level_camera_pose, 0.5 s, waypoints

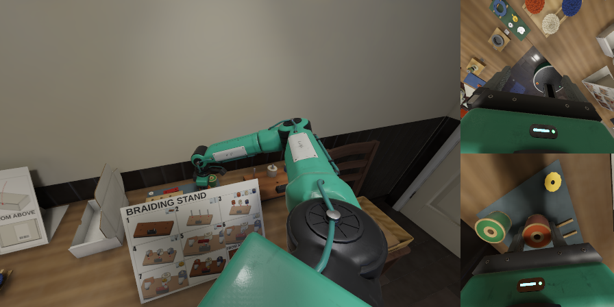R -117 643 596, 0 100 0, -3 0 -100, 49. L -657 306 -17, 0 100 0, 60 0 80, 110. Base. Head -53 35. Camera 682, 0 58 82, 100 0 0
R471661399500600500497500400049 L336576246500600500560500580110 B500500500 E500500

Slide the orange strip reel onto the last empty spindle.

R471655399500600500497500400040
